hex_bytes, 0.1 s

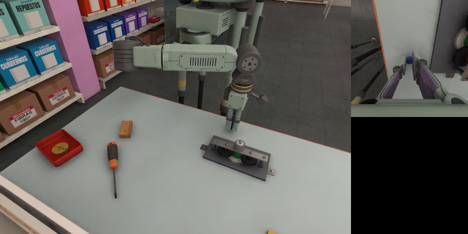R 206 487 565, 0 100 0, -45 0 -89, 13. Base. Camera 520, 0 63 78, 100 0 0

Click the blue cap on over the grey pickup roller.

827862705800800800FF2800800800
